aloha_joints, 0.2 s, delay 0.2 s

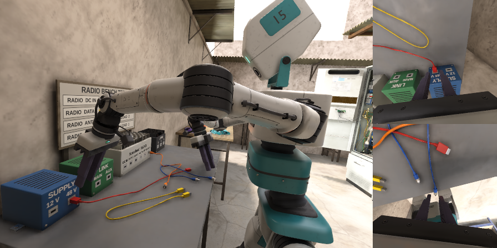R joints 64 36 -70 114 97 -102 -77, 297 -108 65, -39 10 -92, -42 -90 8, 27. L joints 105 46 -113 78 92 -61 32, 641 320 122, 38 -1 -92, 1 100 -1, 31. Torso joints 380. Base. Camera 230 774 397, 22 -96 -14, -97 -24 8
[1.830, 0.797, -1.969, 1.356, 1.597, -1.064, 0.563, 0.24, 1.120, 0.632, -1.222, 1.984, 1.688, -1.778, -1.345, 0.21, 0.380, 0.000, 0.000, 0.000]

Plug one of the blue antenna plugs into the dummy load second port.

[1.830, 0.796, -1.969, 1.356, 1.597, -1.064, 0.564, 0.24, 1.084, 0.656, -1.219, 1.991, 1.681, -1.769, -1.557, 0.21, 0.380, 0.000, 0.000, 0.000]
